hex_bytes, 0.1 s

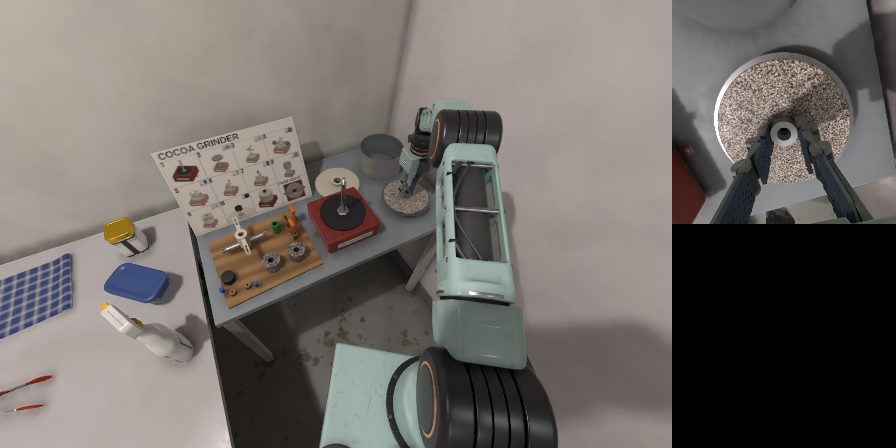R 258 711 665, 0 100 0, 93 0 36, 29. Base. Camera 769, 0 81 59, 100 0 0

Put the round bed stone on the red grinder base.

7FD79D6EE8008047F2FFF800800800
